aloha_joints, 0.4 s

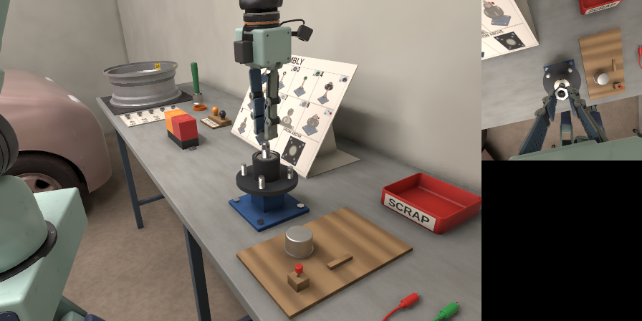R joints 6 21 36 100 -14 63 -164, 463 186 193, 0 1 -100, 32 -95 0, 26. Torso joints 351. Camera 301 -425 415, 16 89 -42, 98 -20 -6
[0.102, 0.375, 0.633, 1.742, -0.243, 1.099, -2.859, 0.19, 0.351]

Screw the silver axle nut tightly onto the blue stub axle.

[0.091, 0.409, 0.620, 1.788, -0.271, 1.027, -2.835, 0.15, 0.351]
